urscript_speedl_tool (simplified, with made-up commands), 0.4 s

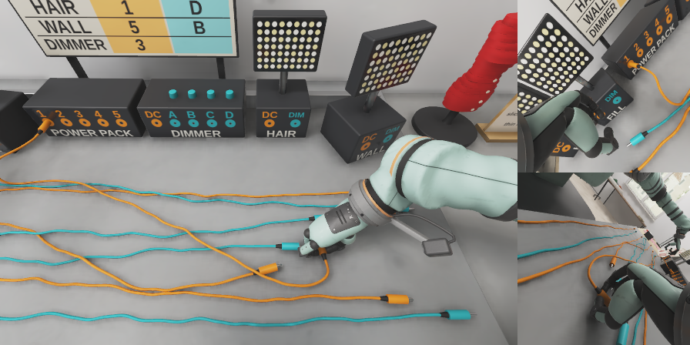R 102 406 150, 0 100 0, -98 0 -21, 3, tips 16 28 90, 16 49 92, 5 38 53. L -594 319 312, 0 100 0, -9 0 -100, 11, tips 14 -23 90, 14 -56 91, 6 -37 62. Base. Head 0 34. Camera 1205, 0 79 61, 100 0 0

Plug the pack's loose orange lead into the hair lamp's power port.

right: speedl(in_tool([0.000, 0.000, 0.000, 0.00, 0.00, 0.00]), a=5)
right: rq_move(215)
right: set_thumb([-0.003, -0.020, 0.002])
right: set_index([-0.004, 0.023, 0.000])
right: set_middle([0.000, -0.001, 0.008])
left: speedl(in_tool([0.000, 0.000, 0.000, 0.00, 0.00, 0.00]), a=5)
left: rq_move(220)
left: set_thumb([0.000, 0.000, 0.000])
left: set_index([0.000, 0.000, 0.000])
left: set_middle([0.000, 0.000, 0.000])
set_base([0.000, 0.000, 0.000])
set_head([0.00, 0.00])
